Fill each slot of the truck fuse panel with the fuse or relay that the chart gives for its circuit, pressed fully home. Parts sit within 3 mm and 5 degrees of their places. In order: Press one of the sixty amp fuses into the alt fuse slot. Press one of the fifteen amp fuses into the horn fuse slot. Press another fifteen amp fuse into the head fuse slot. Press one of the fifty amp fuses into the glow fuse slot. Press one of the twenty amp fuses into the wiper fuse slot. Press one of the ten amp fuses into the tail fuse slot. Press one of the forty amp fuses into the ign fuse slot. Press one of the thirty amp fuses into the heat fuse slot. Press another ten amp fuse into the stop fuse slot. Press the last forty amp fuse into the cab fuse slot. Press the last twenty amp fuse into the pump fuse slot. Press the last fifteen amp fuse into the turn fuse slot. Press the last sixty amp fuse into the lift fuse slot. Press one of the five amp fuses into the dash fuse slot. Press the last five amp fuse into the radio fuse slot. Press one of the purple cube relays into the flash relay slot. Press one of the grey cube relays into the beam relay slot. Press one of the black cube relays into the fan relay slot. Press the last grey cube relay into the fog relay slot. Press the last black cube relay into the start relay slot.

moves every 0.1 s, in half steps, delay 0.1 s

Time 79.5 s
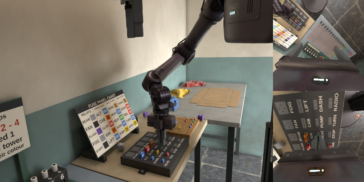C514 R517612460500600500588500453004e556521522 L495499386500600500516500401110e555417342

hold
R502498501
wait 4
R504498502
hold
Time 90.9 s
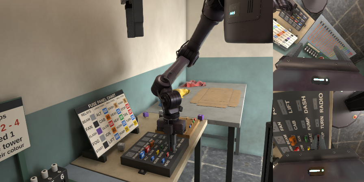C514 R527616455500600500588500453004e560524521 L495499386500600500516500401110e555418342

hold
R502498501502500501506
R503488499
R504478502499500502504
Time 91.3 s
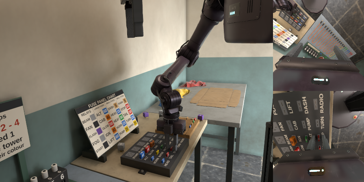C514 R527615455500600501588500453022e560524521 L495499386500600500516500401110e555417342

R504474515
R505478533
R507484562
R511490588
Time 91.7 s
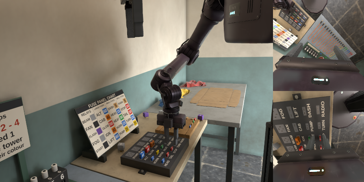C514 R527610460499600500588501453026e561522525 L495499385500600500516500401110e555418342

R511494608
R511498617
R512500619
R512498619
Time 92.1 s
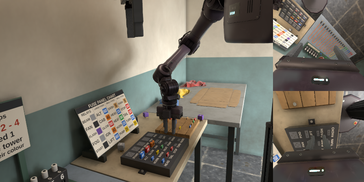C514 R529609484499600500588501453026e567511541 L495499386500600500516500401110e555418342

R513498618
R511500617
R511502617
R513502613
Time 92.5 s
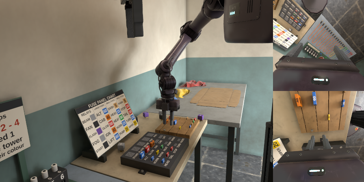C514 R531609511499600500588501453026e572494553 L495499386500600500516500401110e555418342

R512506602
R509508587
R508510569
R507508553
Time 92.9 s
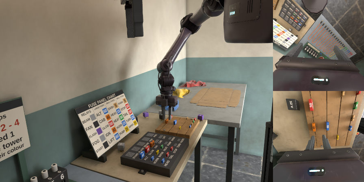C514 R532611533499600500588501453026e574483558 L495499386500600500516500401110e555418342

R507506534
R506504520
R503502508
hold
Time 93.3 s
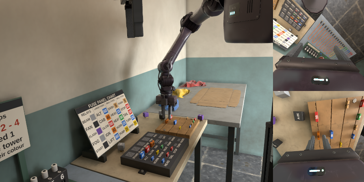C514 R533613540499600500588501453026e574482558 L495499386500600500516500401110e555418342

R501498498
hold
hold
hold
R503498497
R502498496
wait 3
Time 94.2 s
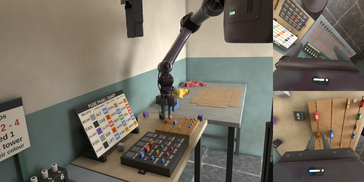C514 R533613540499600500588501453026e574482558 L495499386500600500516500401110e555418342

R503512499
R503524499
R503524499
R503516499
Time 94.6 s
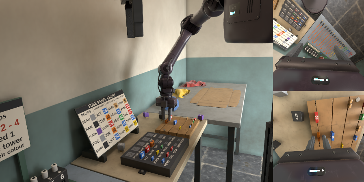C514 R533617540499600500588500453026e574485557 L495499386500600500516500401110e555418342

R503508497
hold
hold
R503498499501500498474
hold
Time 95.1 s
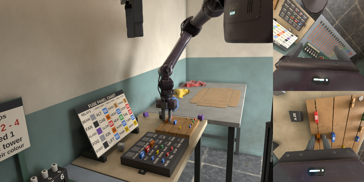C514 R533618539499600500588501453026e574487557 L495499386500600500516500401110e555418342

hold
hold
hold
hold
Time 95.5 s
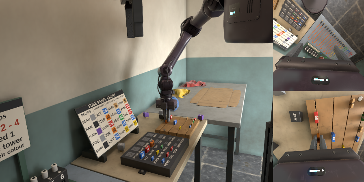C514 R533618540500600500588500453008e574488556 L495499386500600500516500401110e555418342

R503494499
R503478499
R502460496
R498454486
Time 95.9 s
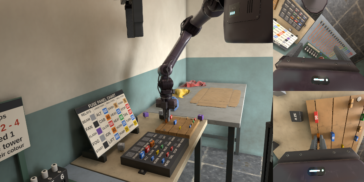C514 R533617540500600500588500453008e574486557 L495499386500600500516500401110e555418342

R493458471
R483468444
R474480421
R470490406
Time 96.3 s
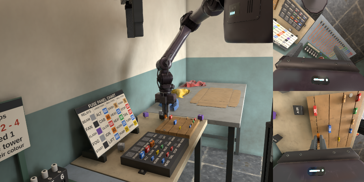C514 R531608533500600500588500453008e573481558 L495499386500600500516500401110e555418342

R468496396e478562475
R467498391
R465498392
R468498396
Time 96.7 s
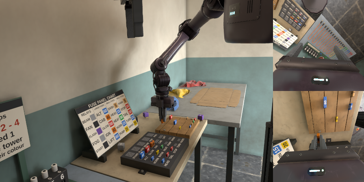C514 R524607511500600500588500453008e569494553 L495499386500600500516500401110e555418342

R469498398
R473500409
R476502421
R480506436
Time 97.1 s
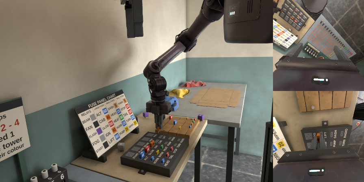C514 R517607489500600500588500453008e562508541 L495499386500600500516500401110e555418342

R487508450
R493508466499500502500
R496506481
R499506493
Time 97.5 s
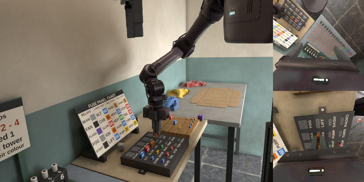C514 R513609477500600500588500453008e558514533 L495499386500600500516500401110e555418342

R501504498
hold
hold
hold
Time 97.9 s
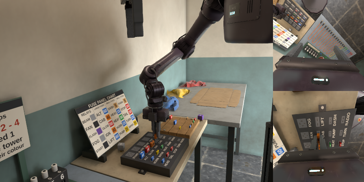C514 R513610477500600500588500453008e558515532 L495499386500600500516500401110e555418342

R503504499
R504510500
R504514500
R503516499
R505520498
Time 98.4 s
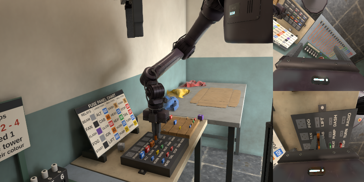C514 R513612477500600500588500453008e558516532 L495499386500600500516500401110e555418342

R509524500
R506526501
R504524500
hold
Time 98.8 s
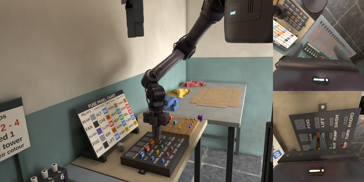C514 R513614477499600500588501453008e558516531 L495499386500600500516500401110e555418342

R503520499
R503510499
R503500499
R503498499
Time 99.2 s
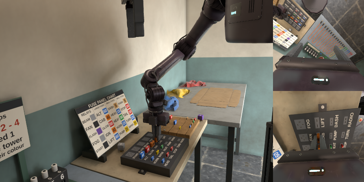C514 R513614477500600500588500453008e558517531 L495499386500600500516500401110e555418342

hold
hold
hold
R503498499500500500512
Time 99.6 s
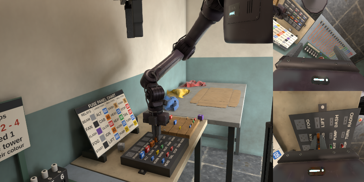C514 R513614477500600500588500453008e558516531 L495499386500600500516500401110e555418342

hold
hold
hold
hold
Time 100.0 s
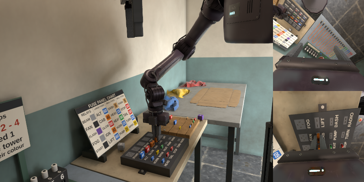C514 R513614477500600500588500453008e558516531 L495499386500600500516500401110e555418342

hold
R500496500
R500484500
R502472501
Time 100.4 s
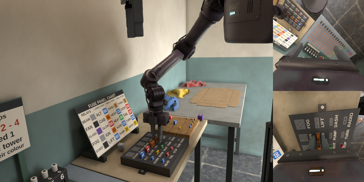C514 R513614477500600500588500453020e558516531 L495499386500600500516500401110e555418342

R511474509500500500503
R522480521
R541488540
R557496558
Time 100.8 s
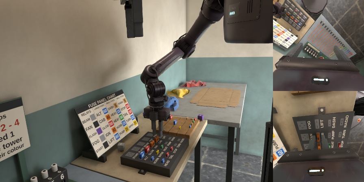C514 R515609479500600500588500453020e559514535 L495499386500600500516500401110e555418342

R569500572
R572500578
R572502578
R571506576
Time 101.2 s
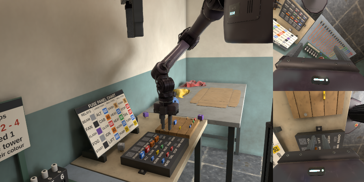C514 R528609494500600500588500453023e569503548 L495499386500600500516500401110e555418342

R564512568
R555516558
R545518546
R537518536
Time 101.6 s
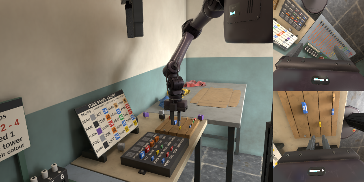C514 R542611510500600500588500453023e574490556 L495499386500600500516500401110e555418342

R524514524
R515508515
R506504505
R504500500
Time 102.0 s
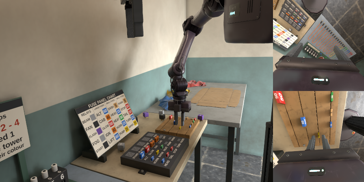C514 R547615516500600500588500453023e576487557 L495499386500600500516500401110e555418342

hold
hold
R503510497
R503520497
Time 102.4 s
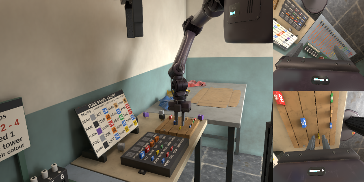C514 R547615516500600500588500453023e576487557 L495499386500600500516500401110e555418342

R501520498
R501514498500500500477
hold
hold
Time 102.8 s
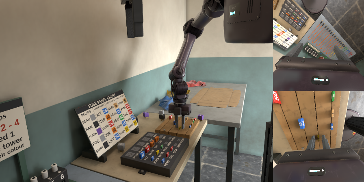C514 R547619516500600500588500453023e576490556 L495499386500600500516500401110e555418342

hold
hold
hold
R501496498
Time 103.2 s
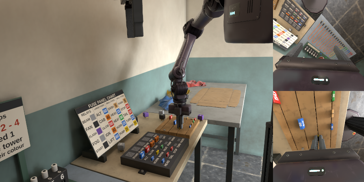C514 R547619516500600500588500453004e576491556 L495499386500600500516500401110e555418342

R503482499
R502464496
R493460486
R484464467
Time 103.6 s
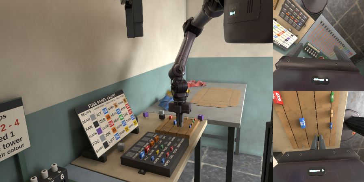C514 R547615516500600500588500453004e576487557 L495499386500600500516500401110e555418342

R469474438
R450482410
R441490393
R439496387e461594439
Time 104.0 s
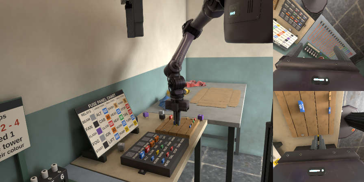C514 R540610503500600499588500453004e574493554 L495499386500600500516500401110e555418342

R444500394
R452502411
R462506428
R471508443
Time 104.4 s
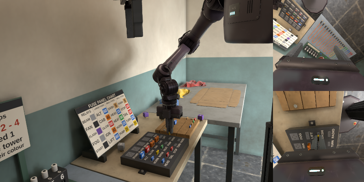C514 R528610480500600500588500453004e566511540 L494499386500600500516500401110e555418342

R481508463
R490508478
R498506490
R501504498
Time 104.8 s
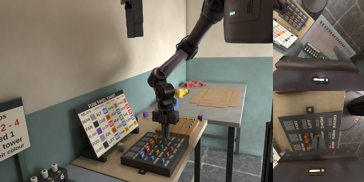C514 R523612471500600500588500453004e562517532 L495499386500600500516500401110e555418342

hold
hold
R503498499
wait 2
R503504499
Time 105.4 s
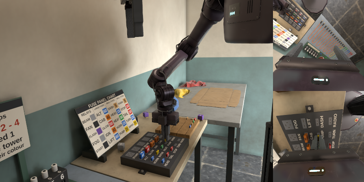C514 R523612471500600500588500453004e562518532 L495499386500600500516500401110e555418342

R504508500
R504514500
R503520499
R506522501
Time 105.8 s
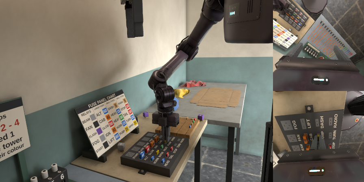C514 R523614471500600500588500453004e562518532 L495499386500600500516500401110e555418342

R508526501
R506524501
R504516500
R503508499
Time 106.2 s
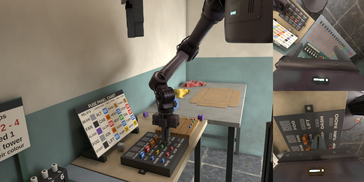C514 R523615471499600500588500453004e562518531 L495499386500600500516500401110e555418342

R503502499
R503500499
hold
hold
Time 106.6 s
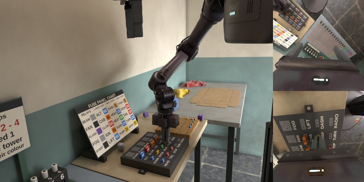C514 R523615471500600500588500453004e562518531 L494499386500600500516500401110e555418342

R503500499502500501512
hold
hold
hold
